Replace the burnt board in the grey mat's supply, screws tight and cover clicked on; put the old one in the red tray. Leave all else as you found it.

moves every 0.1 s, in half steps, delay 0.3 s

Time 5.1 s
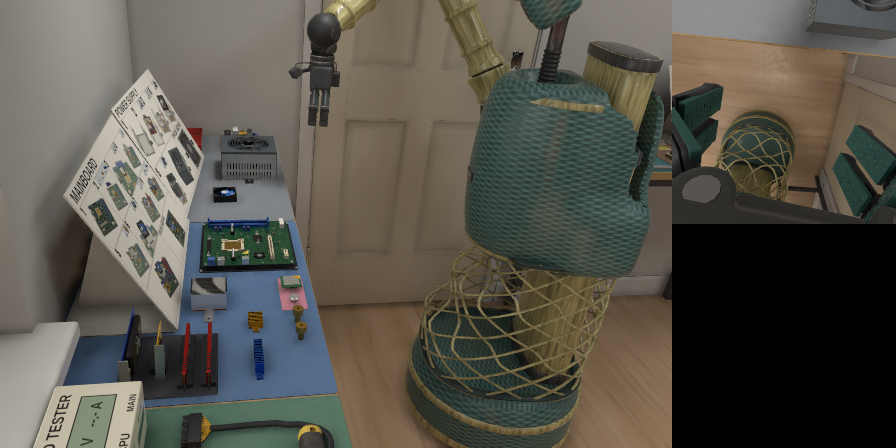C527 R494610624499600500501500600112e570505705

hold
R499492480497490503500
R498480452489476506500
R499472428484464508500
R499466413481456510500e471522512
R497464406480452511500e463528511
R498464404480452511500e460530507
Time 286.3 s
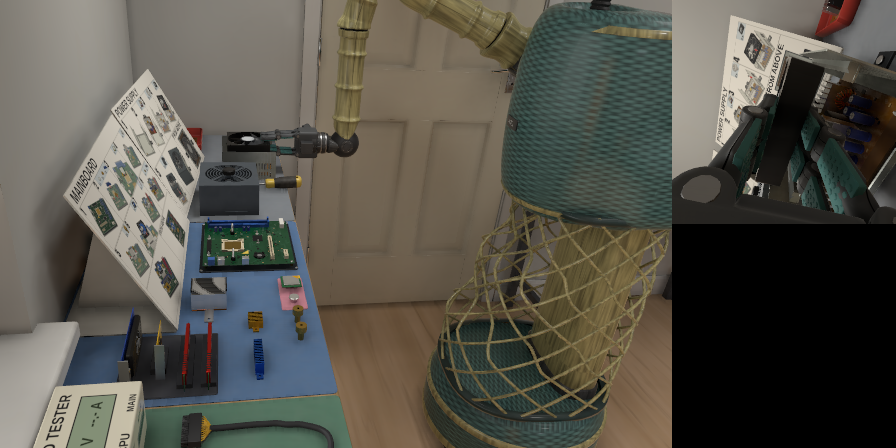C527 R457637643402501482501600500024e524517658

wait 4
R500498500499500502500
hold
hold
hold
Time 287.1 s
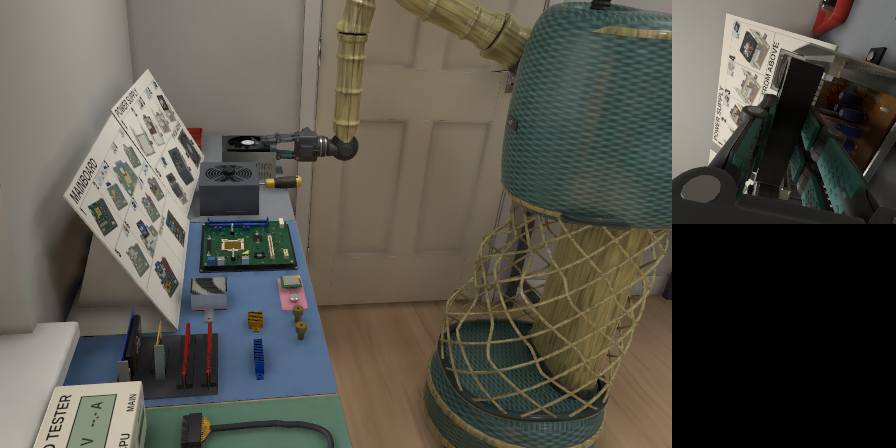C527 R457639643402501482501600500024e523519658

R503502499
R502506501
R500508500
R500506500
R501506498
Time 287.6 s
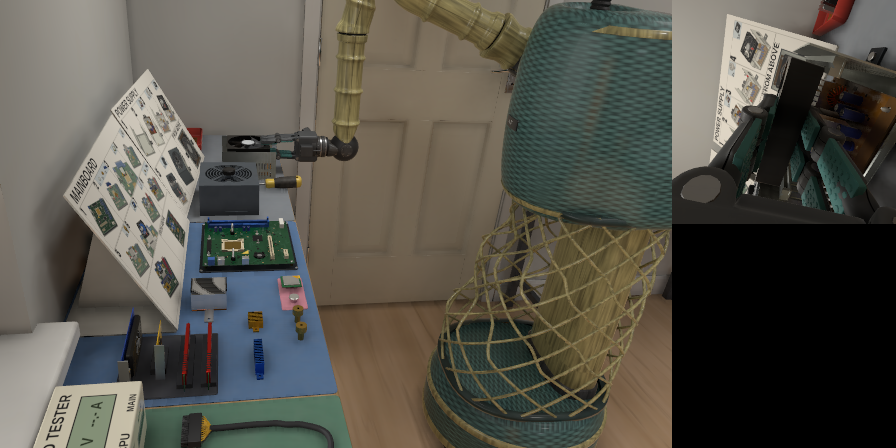C527 R457639643402500482500600499024e523519658

R501506498
R500506500
R500506500
R500510500
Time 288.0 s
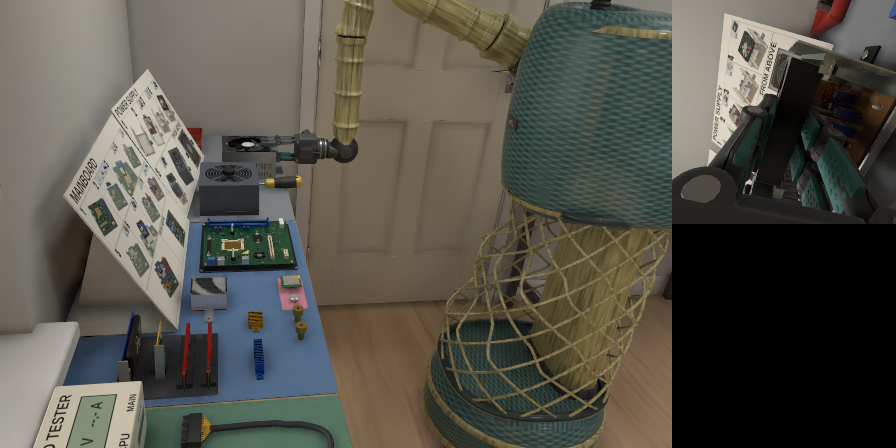C527 R457641643402500482500600499024e522521659

R500512500
R500500500500500500500
hold
hold
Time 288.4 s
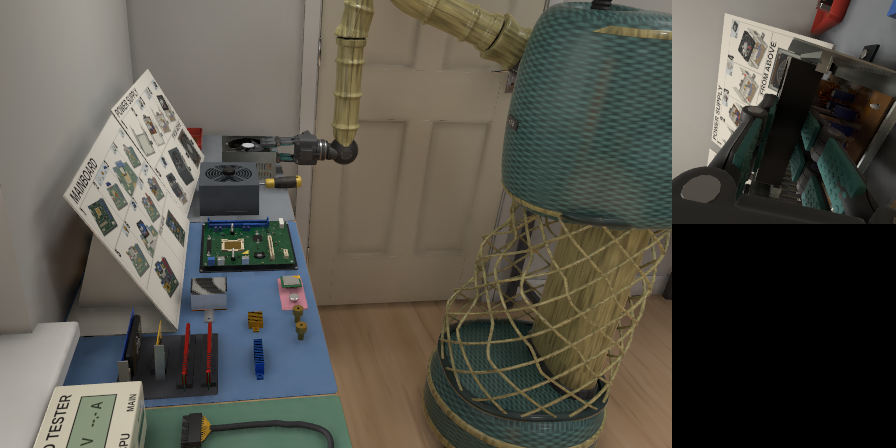C527 R457641643402499482499600499024e522522659

hold
hold
hold
R500502500501500498512
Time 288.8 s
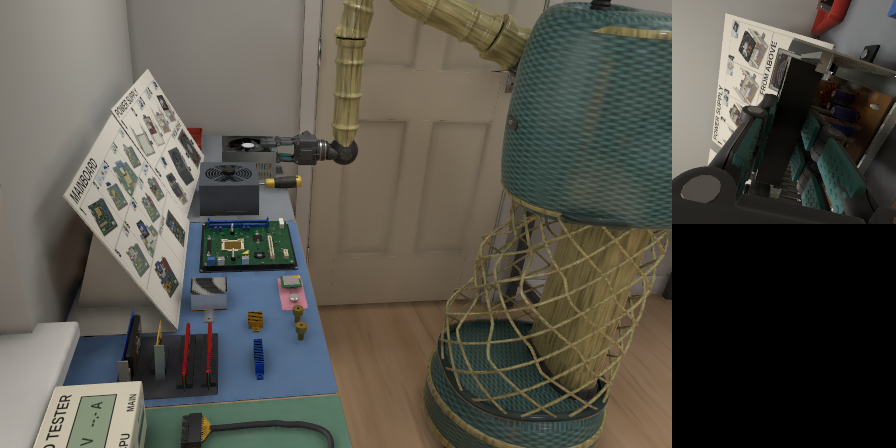C527 R457641643402499482499600499024e522522659

hold
hold
hold
hold
hold
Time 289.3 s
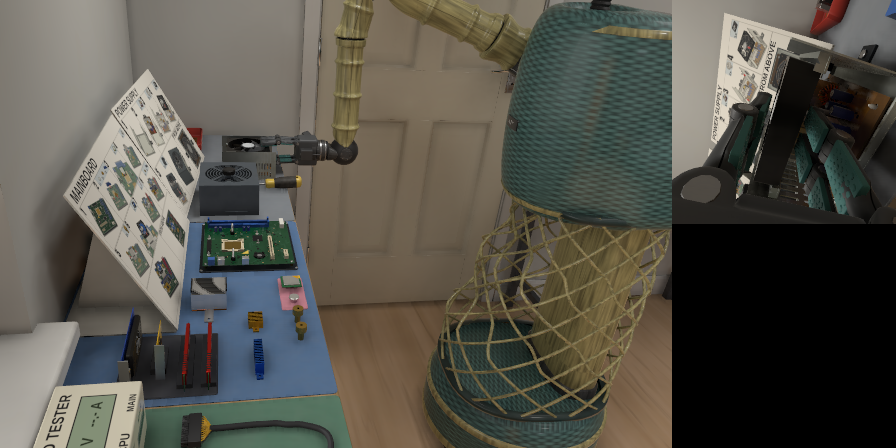C527 R457642643402499482499600500037e522522659

hold
R524498504
R549494507
R551470508502500496500
R538444507501500492500e530428501
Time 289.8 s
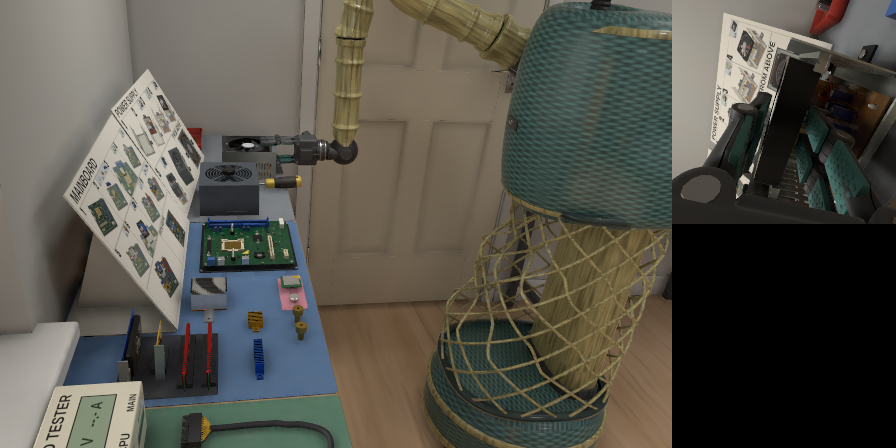C527 R457642643402500482500600500037e522522659

R522420500502500490500e546400497
R504410491502500486513e561384493
R487420464505500472500
R477442439507498457500
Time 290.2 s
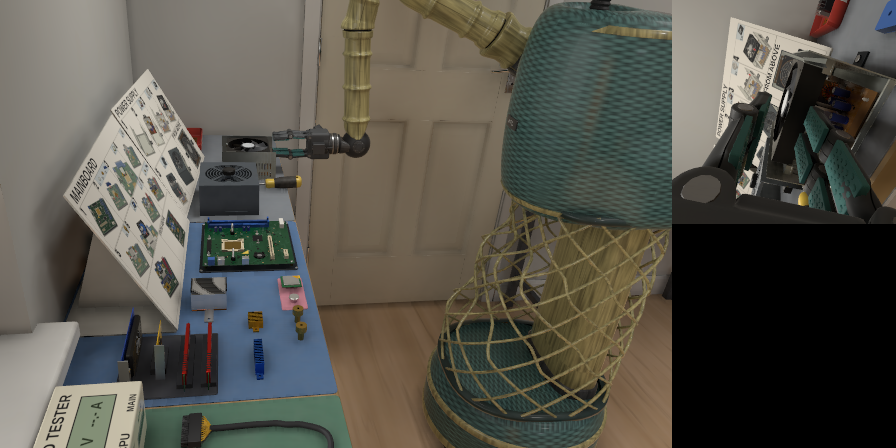C527 R468633645402504482504600500037e528508660

R474458420508496449500
R475470418507494447500e580408453
R472478420505492446500e565430462
R472482421505492446500e552450474
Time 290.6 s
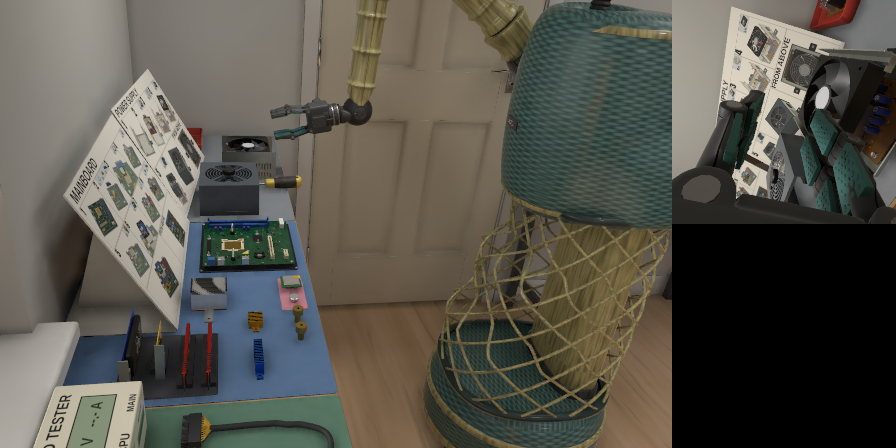C527 R465619637404523482523597504050e541488655

R470486425505494446500e534470475
R467490428507498447500e517490468
R464496429509498447500
R460502428509500445500
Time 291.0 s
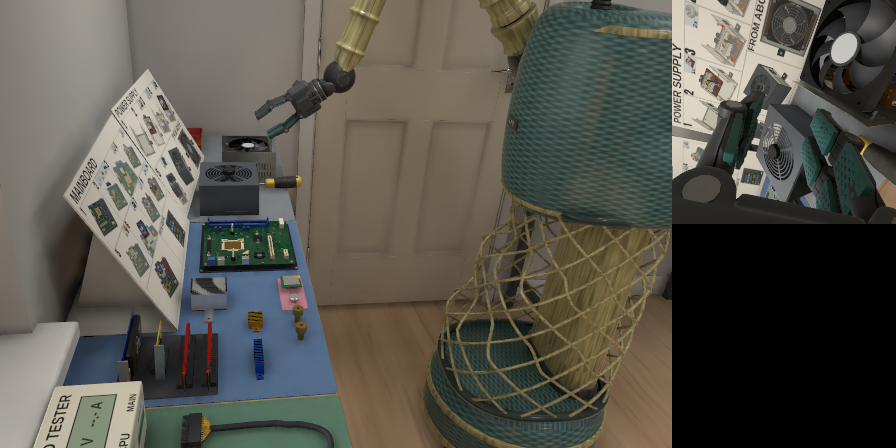C527 R459614620422559479558581510050e555472646

R458506429512500444500
R460508429514502445500e452562437
R461506432519502447500e446578430
R465506438519502454500
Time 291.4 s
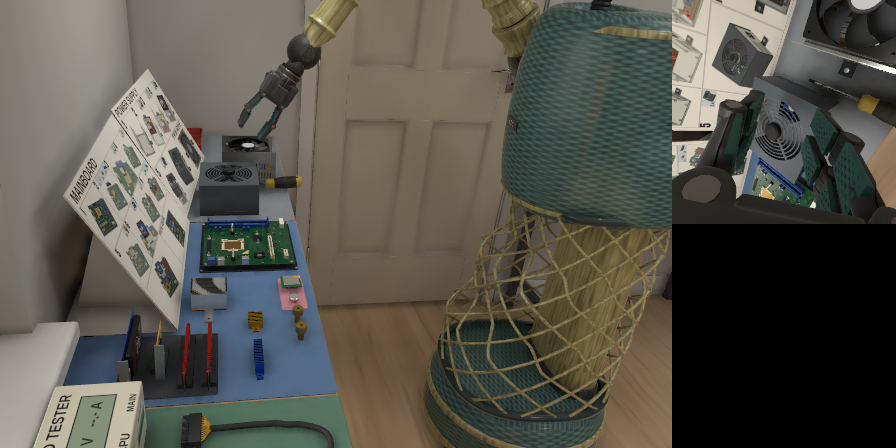C527 R451613604451586483585551515050e555474637

R470506447514502460500
R480504464509500473500
R493502486
hold
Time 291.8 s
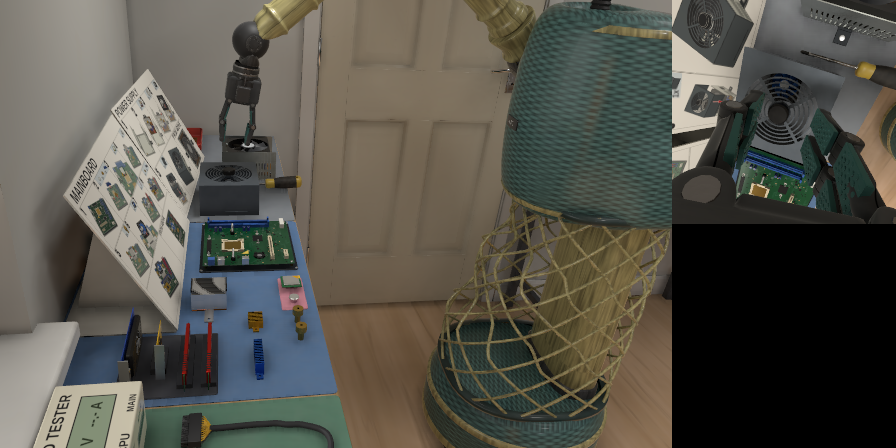C527 R442614589488599496598513518050e544490623

hold
R500500500498500499500
hold
R500500500500500500500
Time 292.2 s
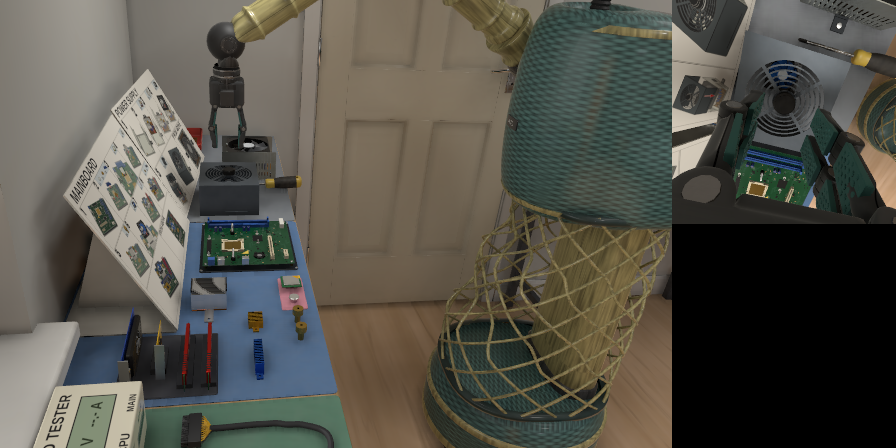C527 R440615585500600500598500518050e539499619

R503514499
R501542498
R501562498500498500500
R501564498
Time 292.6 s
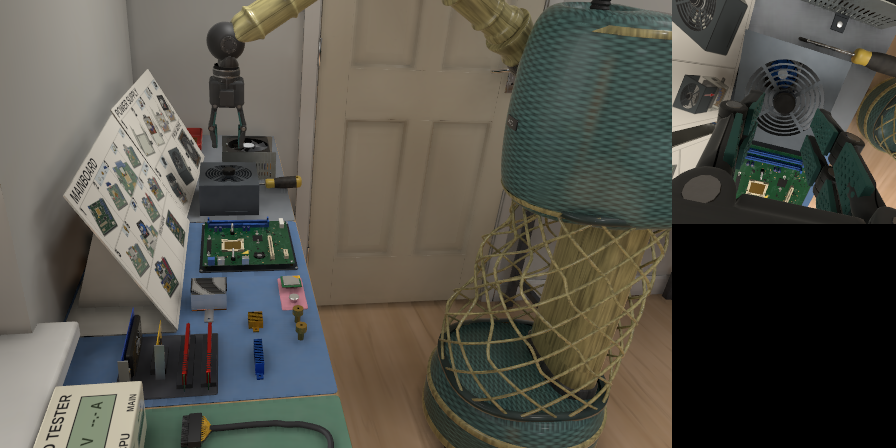C527 R440615584500600500598500518050e539499619

R501552498
R501542498
R500530500
hold
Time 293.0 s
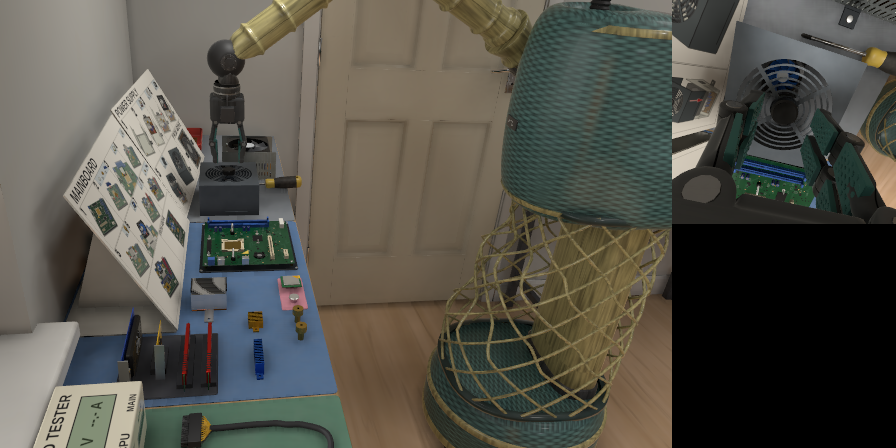C527 R440626584500600500598500519050e536504618

hold
R502498501500500500460
R500500500500500500460
R500500500500500500460
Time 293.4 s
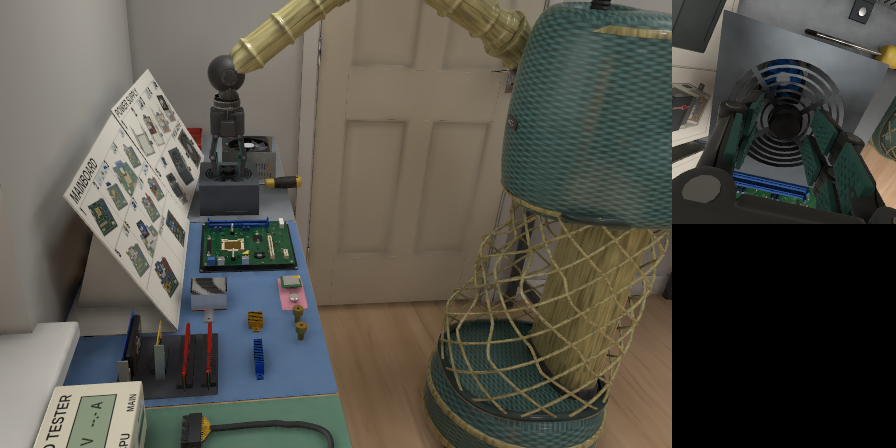C527 R440633584500600500598500519050e534508617

R500498500500500500466
hold
hold
R500472500
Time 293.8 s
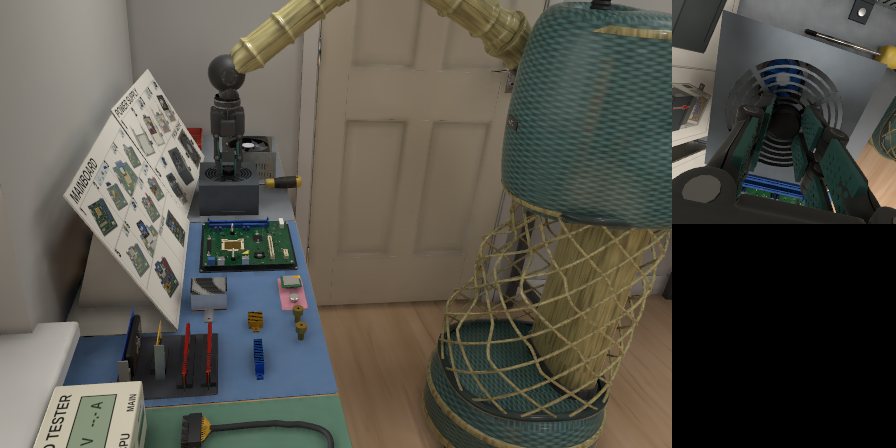C527 R440633584500600500598500519029e534508617

R500444500
R500416500
R503406503500498500500e524452516
R501408518500486500500
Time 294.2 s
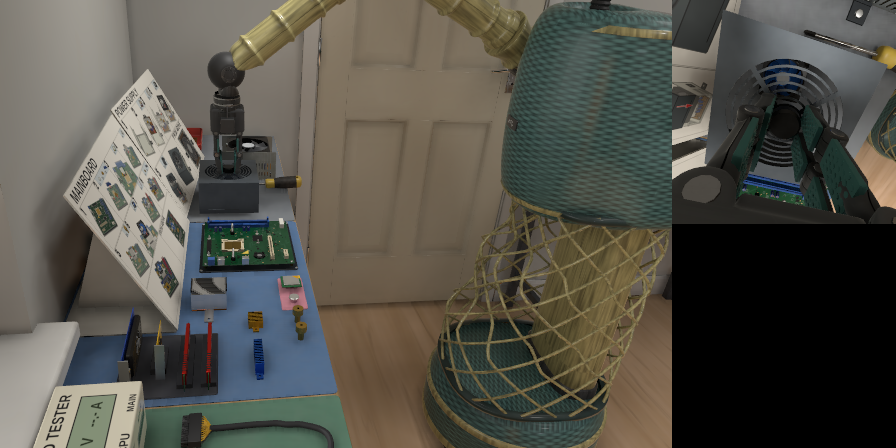C527 R440629584500600500598500519029e535507617

R503424536500472500500
R505456556500456500500
R508484570501446498500
R508498577499442497500
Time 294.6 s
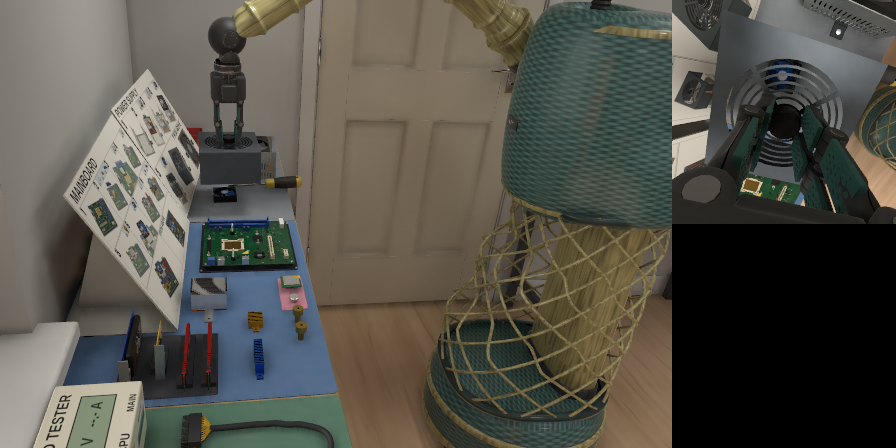C527 R440610587500600500597500526029e540497621

R507500578498440499500
R508498577500440500500e495490586
R508498575500440500500
R508498575500440500500
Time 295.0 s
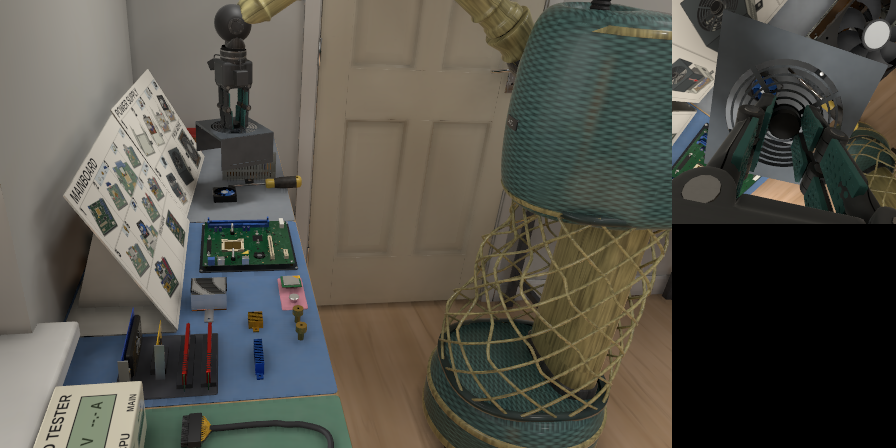C527 R441607602500600499578500563029e540491635

R508498577500442500500
R508498577500442500500
R508498575501440498500
R507498572501442498500e505510584
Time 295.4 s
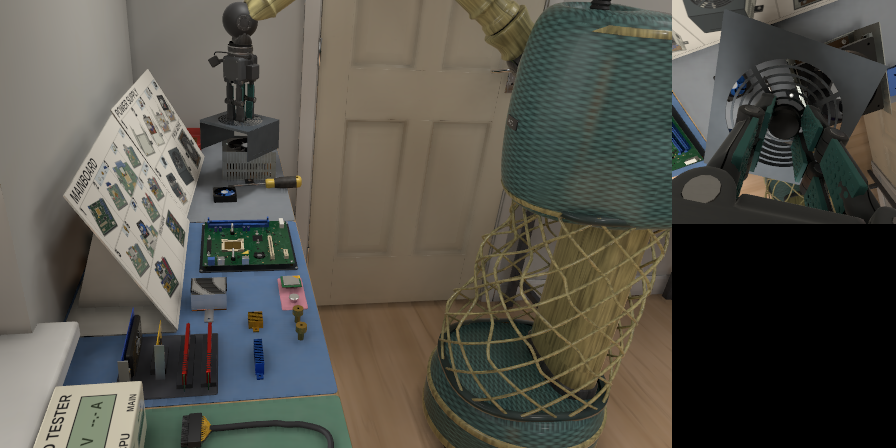C527 R443607619500600499541501591029e540489654

R505500567500448500500
R506508550500462500500
R504512528500478500500
R501510509500490500500
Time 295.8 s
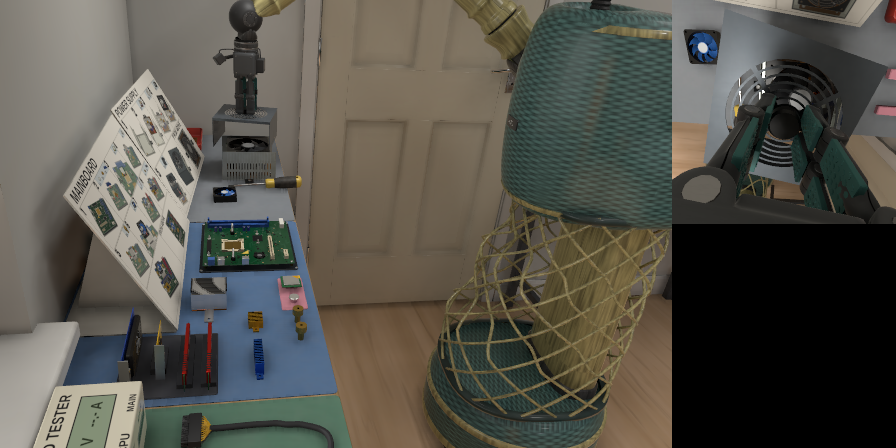C527 R444607635500600500498500600029e541490673

hold
hold
hold
hold
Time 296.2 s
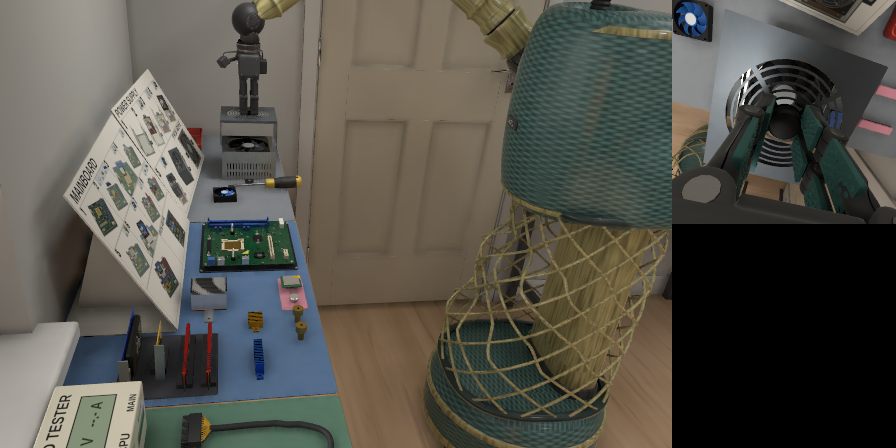C527 R444609641500600499482501598029e541492681

hold
R500500500500498500500
R499502497500496500500
R499506497
R501508498
R502510501
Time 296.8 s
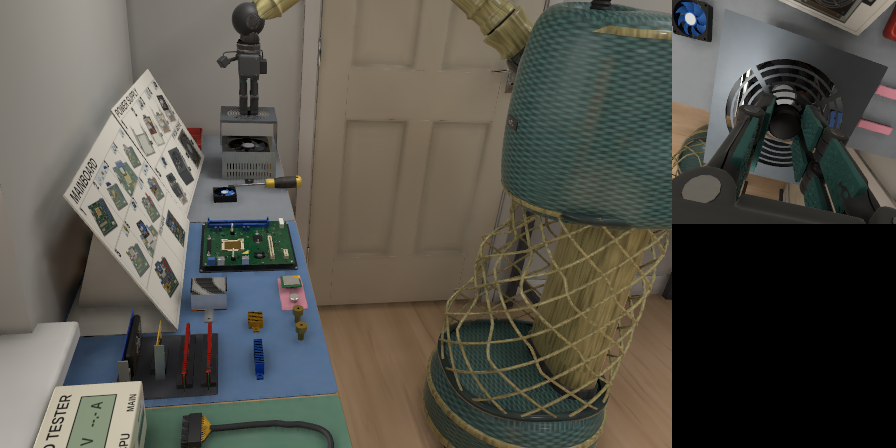C527 R444609641500600499482501598029e541492681

R502510501
R500508500
R501508498
hold
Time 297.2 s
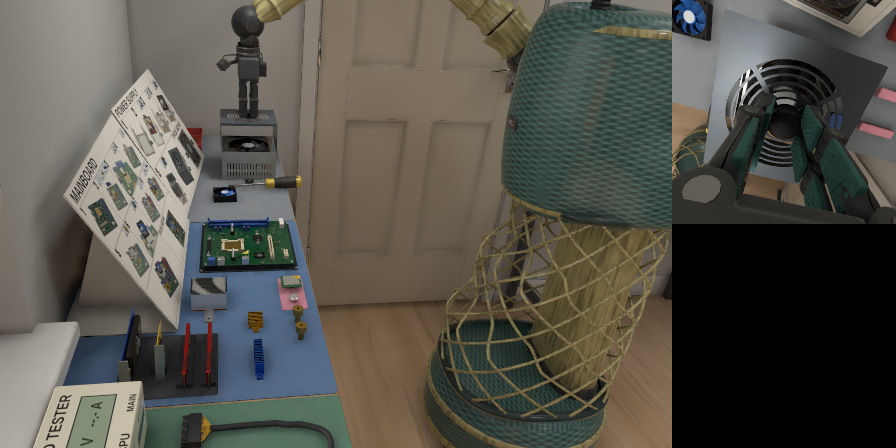C527 R444611641500600499481501598029e540493681

hold
hold
hold
R500522500
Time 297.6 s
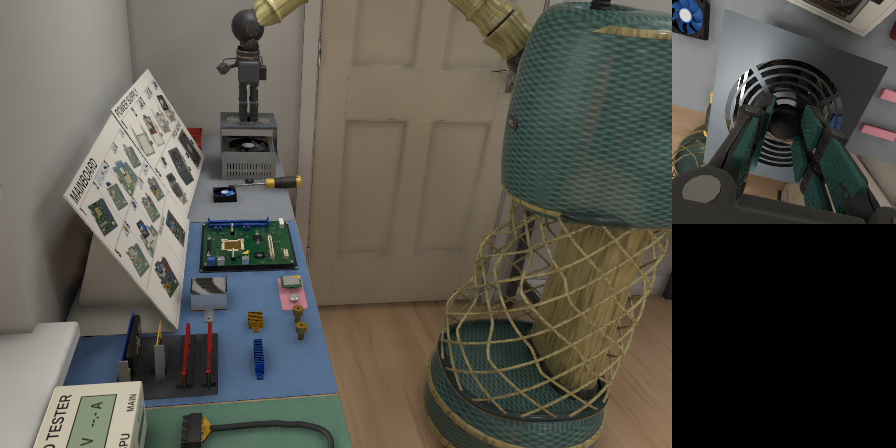C527 R444614641500600499481501598029e539494680

R500546500
R500558500
R501554498
R503544499e485524500
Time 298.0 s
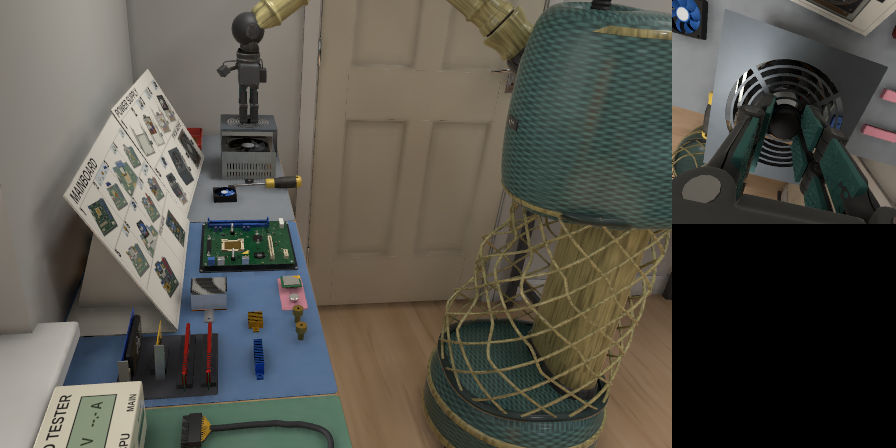C527 R444617641500600499481501598029e539495680

R503532499e488518502
R503524499e492514499
R501518498e494510498
R500508500e496506498
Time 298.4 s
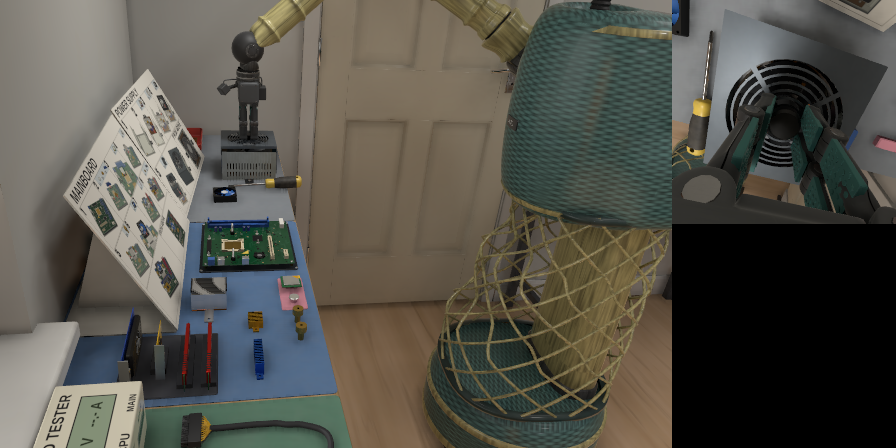C527 R444628641500600500481500598029e535501679

Re497504501
hold
hold
R500506500
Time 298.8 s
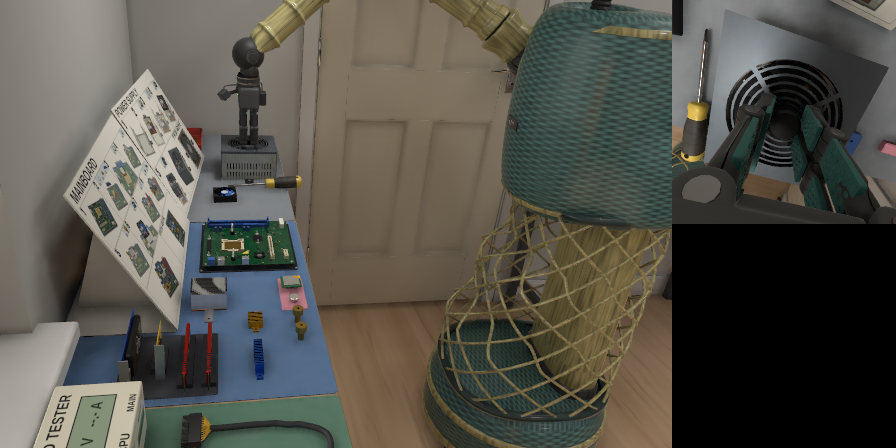C527 R444631641500600499481501598028e533503679

R500508500
R500510500
R500514500
R502516501
R502518501
R502522501
R502524501
R502526501
R502526501
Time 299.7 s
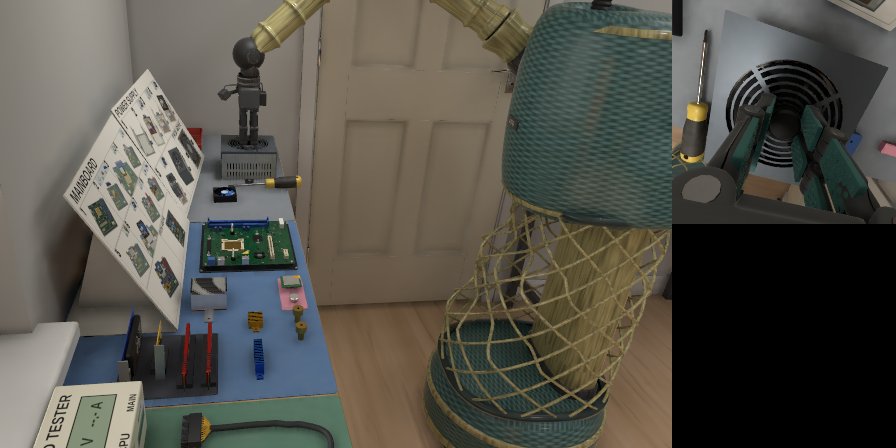C527 R444631641499600499481501598028e533503679

R502528501
R502530501
R502532501
R502534501
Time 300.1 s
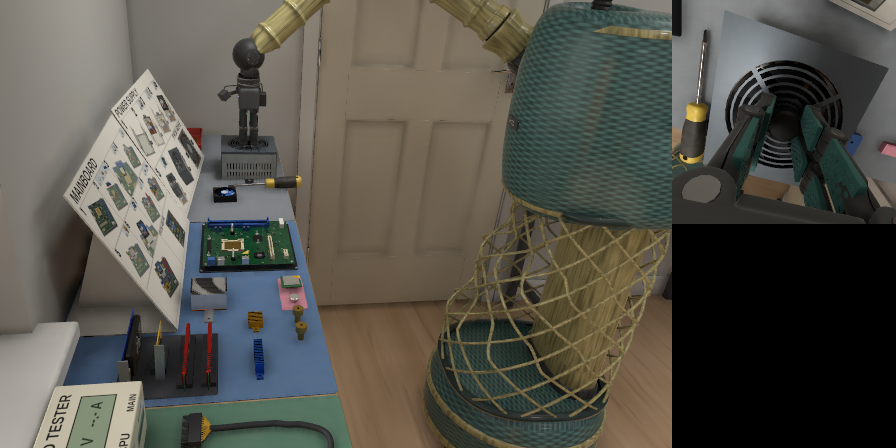C527 R444632641499600499481501598028e533503679

R497502501500500500500
R500502500
hold
hold
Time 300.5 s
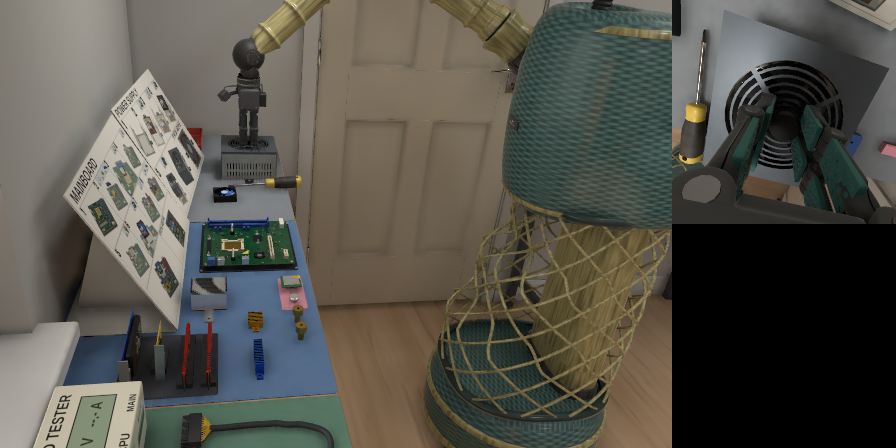C527 R444632641499600500481500598028e533503678

hold
hold
R500498500
hold
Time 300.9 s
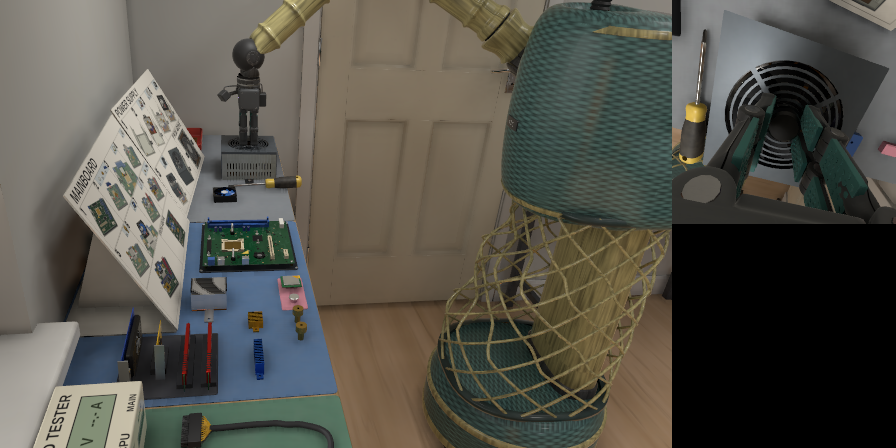C527 R444632641499600500481500598028e533503678

hold
hold
hold
R500500500500500500524
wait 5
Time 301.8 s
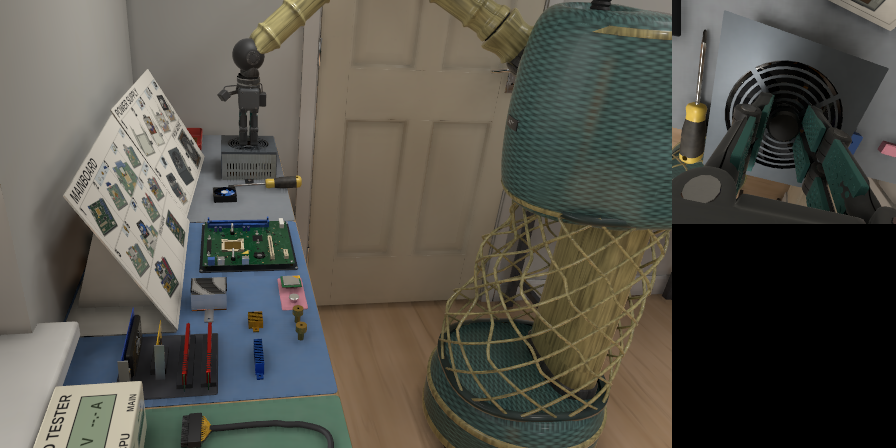C527 R444632641499600500481500598042e533503678

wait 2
R503476499
R509454493501502498500
R537458472
R564480449
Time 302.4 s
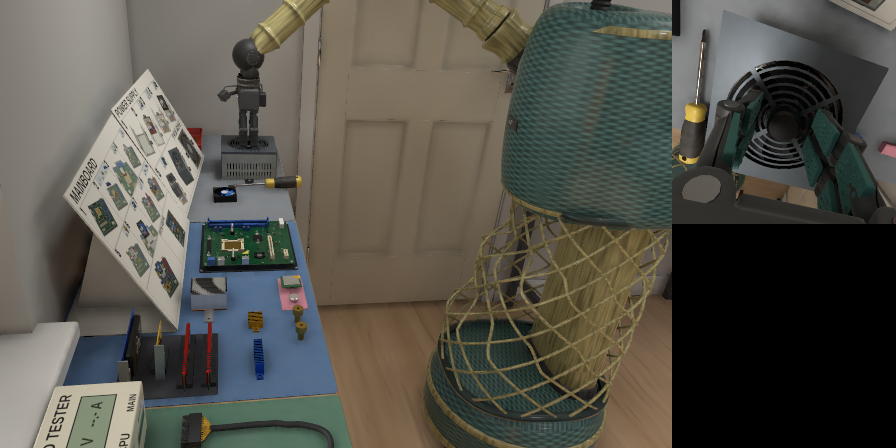C527 R444632641500600500481500598052e533503678

R578496437
R581504434e524460469
R583508435e522464468
R579506439
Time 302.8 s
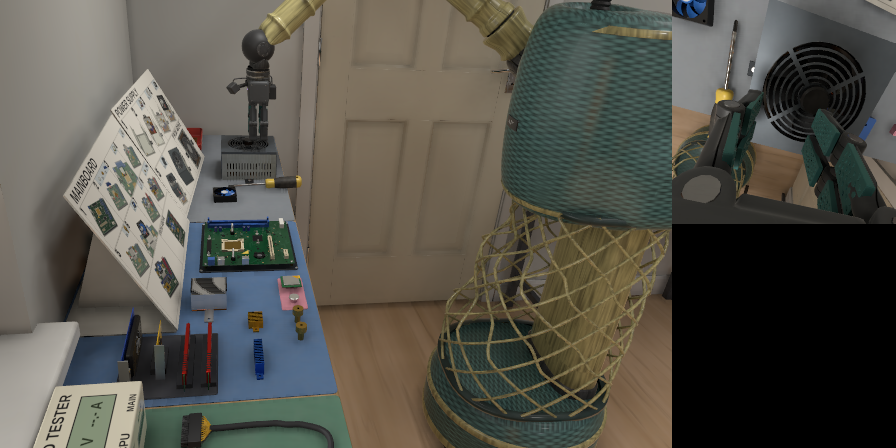C527 R454625633500600500482500598052e538494676

R567506447
R552504458
R527502476
R507500492
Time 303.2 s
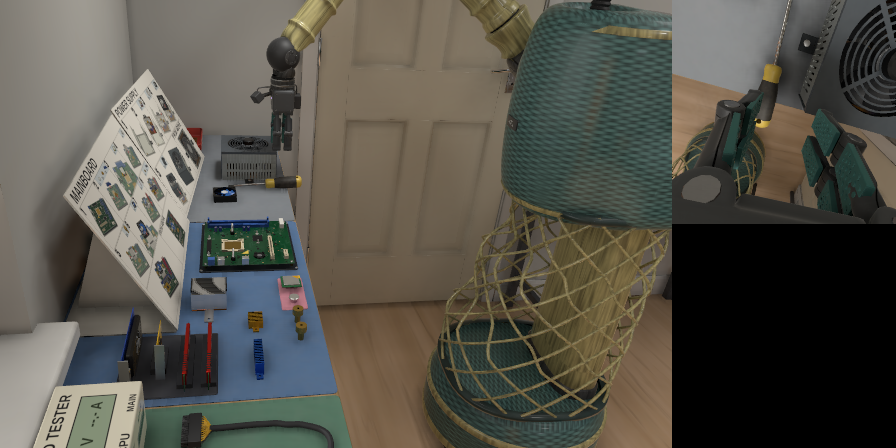C527 R471626620500600500482500598052e543486667

hold
hold
R498524499
R498550499
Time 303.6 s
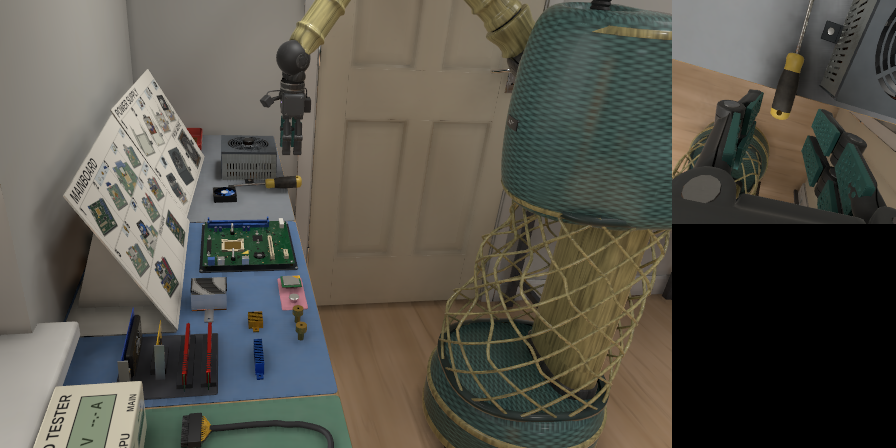C527 R476627616500600500482500598052e545483663

R496570500500498500500
R497574501e466544488
R500564500e471540492
R500552500
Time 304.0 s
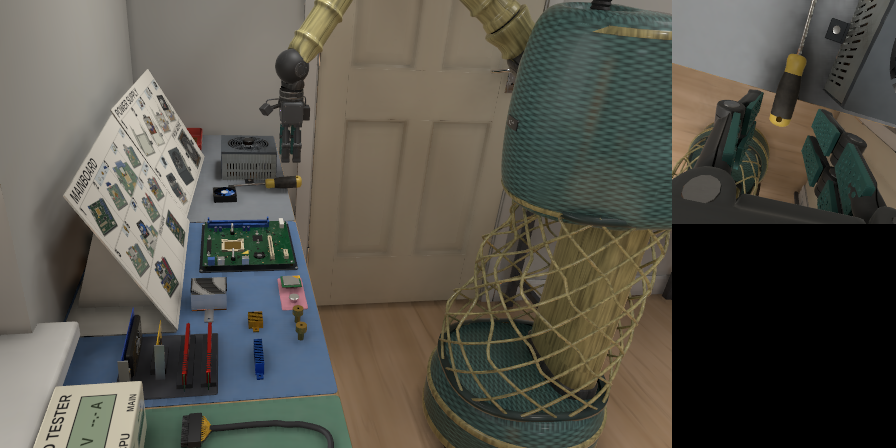C527 R476634615501600500482500598052e542486662

R500544500
R500538500
R500522500
hold
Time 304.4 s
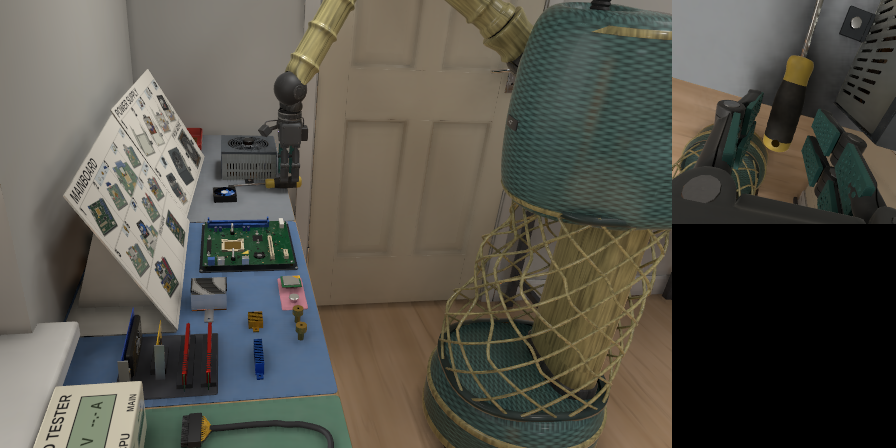C527 R475648616501600500481500598052e536495659

hold
R501498498500498500460
R501500498500498500460
R500500500500500500460
